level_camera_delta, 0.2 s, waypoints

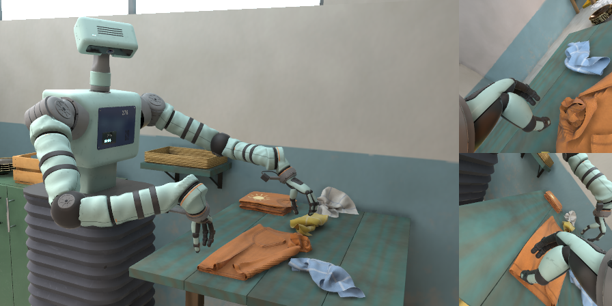R -65 451 1136, 0 100 0, 41 0 91, 37, tips 13 15 104, 18 64 105, 3 64 105. L 252 410 1345, 12 99 -8, -82 15 55, 36, tips 13 -15 104, 18 -64 105, 3 -64 105. Base. Camera 1324, 0 16 99, 100 -3 0

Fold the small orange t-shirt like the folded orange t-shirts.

R500500500500500500499t500500500i500500500m500500500 L500499500500500500499t500500500i500499500m500500500 B500500500
